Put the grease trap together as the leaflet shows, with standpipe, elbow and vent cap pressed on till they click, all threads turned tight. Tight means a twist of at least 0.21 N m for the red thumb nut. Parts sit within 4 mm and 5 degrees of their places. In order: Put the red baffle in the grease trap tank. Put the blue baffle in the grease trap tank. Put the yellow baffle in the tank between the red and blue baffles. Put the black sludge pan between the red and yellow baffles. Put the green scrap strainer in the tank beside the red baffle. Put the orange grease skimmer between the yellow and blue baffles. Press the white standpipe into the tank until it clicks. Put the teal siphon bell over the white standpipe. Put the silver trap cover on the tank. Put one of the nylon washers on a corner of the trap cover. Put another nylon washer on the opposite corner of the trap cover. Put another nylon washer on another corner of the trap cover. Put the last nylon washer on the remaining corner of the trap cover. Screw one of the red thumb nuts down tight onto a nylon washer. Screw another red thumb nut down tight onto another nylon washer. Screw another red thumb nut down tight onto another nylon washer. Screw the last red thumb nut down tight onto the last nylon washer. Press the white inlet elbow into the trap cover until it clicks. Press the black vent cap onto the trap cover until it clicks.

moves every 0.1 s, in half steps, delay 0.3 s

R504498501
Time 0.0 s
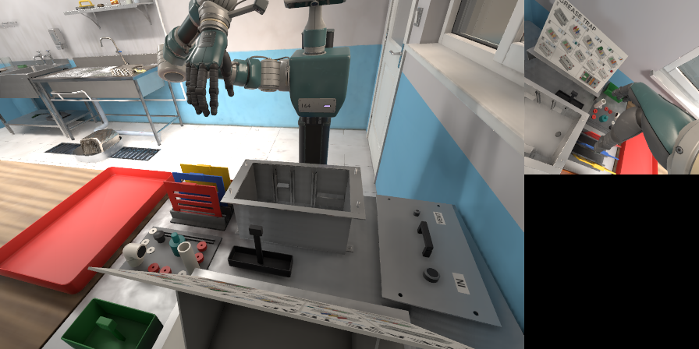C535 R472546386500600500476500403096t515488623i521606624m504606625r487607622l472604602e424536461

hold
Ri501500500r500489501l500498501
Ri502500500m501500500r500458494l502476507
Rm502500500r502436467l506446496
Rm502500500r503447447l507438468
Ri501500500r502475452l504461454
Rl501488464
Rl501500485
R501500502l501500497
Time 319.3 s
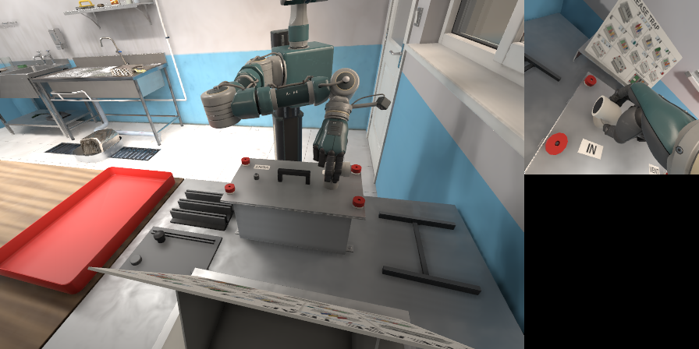C535 R536598380491600498468495405030t511523623i525567625m506567625r490543556l478541551e465558413

R503472505t501495500i500506500m500506500r500499501l500499501e497460503
R501448504t503491500i499512499m500512500r500500503e498434508
R498436506t503493500m500510500r500499504l501498505e494422513
R493440504t502500501i499502500m500501500r500497505l501499504e490440514
R473464501500496500500r500498506e466470518
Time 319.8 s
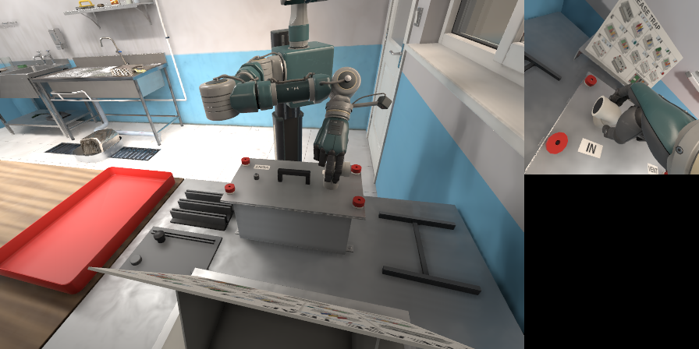C535 R536596380491600499468496405037t512519623i524571626m506571625r490543556l478541551e465551413

R447490498500490500500r500500504l500501503
R416508498501486498500t501502500m500499500r500501503l500500503
R397512499501484498500r500500502
R388516498501482498500
R387516498500482500500l501500501e388528577
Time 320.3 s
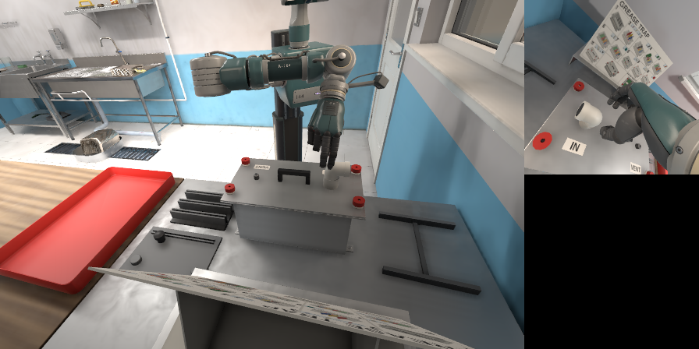C535 R530585380491600498471495404046t514516624i523577625m506576625r490541563l478540556e459539418

R387516498500482500500r500499501
R387514496501482498500
R387516496501482498500l500499501
R387516498500482500500
R387516498500482500500
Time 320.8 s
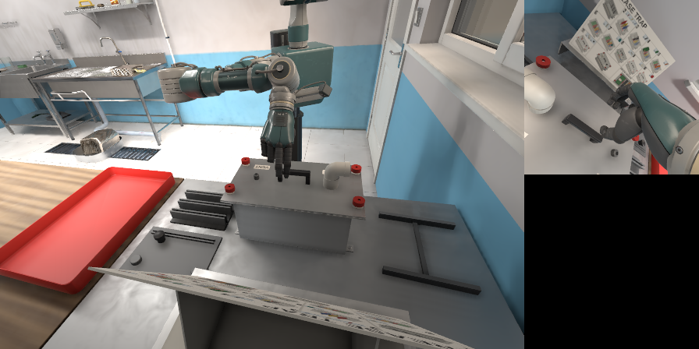C535 R504589379492600498485497401045t515517624i523577625m506576625r490541565l478540559e430547435

R385516497500482500500
R385514495499482498500
R385514497499482498500
R385514497500482500500
R387516498500482500500
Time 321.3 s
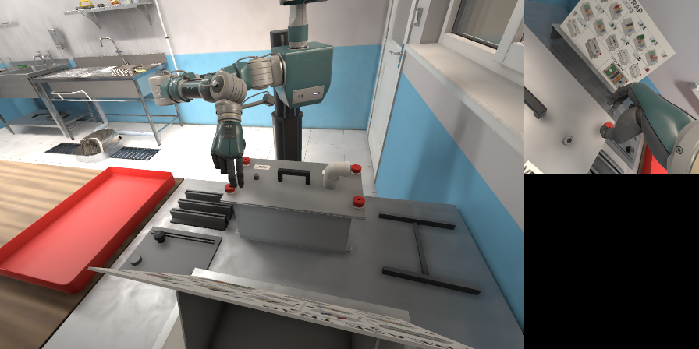C535 R475594378495600498501498400045t515517624i523577625m506576625r490540566l478539560e412556459

R387520496500482500500e491514547
R387522496500482500500e494514536
R389530496500480500500e496510524
R393540497500478500500e499506512
R401556498500478500500
